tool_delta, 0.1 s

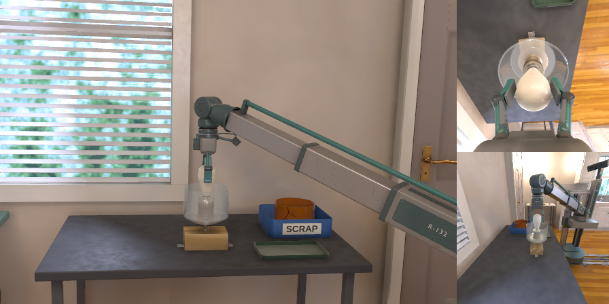R -60 328 1652, 0 100 0, 11 0 -99, 65. Base. Camera 561, 0 15 99, 100 -3 0

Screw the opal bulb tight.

R500500500500500419500 B500500500
